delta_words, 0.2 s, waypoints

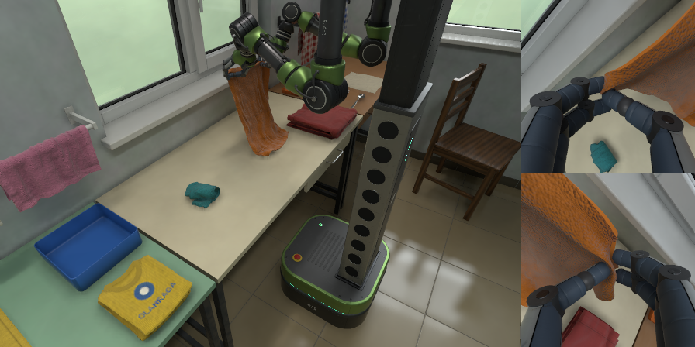R -6 469 1372, -57 72 39, -8 -52 85, 2, tips 0 -7 141, 12 12 146, -12 13 146. L -133 449 1184, -58 70 41, 81 51 28, 0, tips 0 3 141, 12 -8 145, -12 -2 143. Base. Camera 979, -2 62 78, 100 3 0

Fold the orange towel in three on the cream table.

R left 20 up 50 away 20 tipaway 3 tipleft 4 close 2t500517491i500483492m500482492 L left 20 up 60 away 20 tipaway 3 tipleft 4t500484490i500518491m500511494 B500500500
